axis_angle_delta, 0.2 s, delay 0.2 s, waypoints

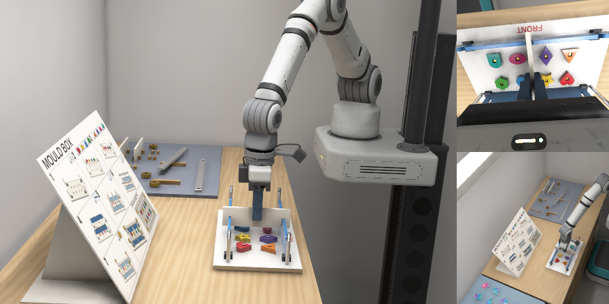R 372 520 65, 0 0 -100, 0 100 0, 5. Base. Camera 431 1720 537, 1 -96 -27, -100 -2 4

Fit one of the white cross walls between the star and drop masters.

position: 0.0 0.0 -0.3; rotation: -0.16 -0.80 -0.58 0.4; gripper: 0.0
base: 0.0 0.0 0.0
